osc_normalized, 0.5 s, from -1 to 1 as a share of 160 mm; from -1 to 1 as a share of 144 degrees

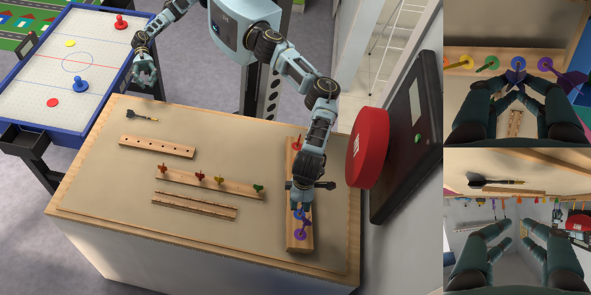R 452 -51 121, 33 92 -19, -94 34 0, 15, tips 18 -16 131, 19 16 131, -19 16 131, -19 -16 131. L 282 708 145, -8 1 -100, 60 80 -4, 0, tips 18 7 128, 19 -8 130, -19 -4 130, -19 4 130. Base. Camera 753 1015 1142, -31 -50 -81, -85 53 0

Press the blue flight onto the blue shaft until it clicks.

[0.000, 0.000, 0.000, 0.000, 0.000, 0.000, 0.72, 0.000, 0.000, 0.000, 0.000, 0.000, 0.000, 0.000, 0.000, 0.000, 0.000, 0.000, 0.000, 0.000, 0.000, 0.000, 0.000, 0.000, 0.000, 0.71, 0.001, 0.249, 0.133, 0.000, -0.325, 0.244, 0.000, -0.331, 0.260, 0.000, 0.331, 0.259, 0.000, 0.000, 0.000]
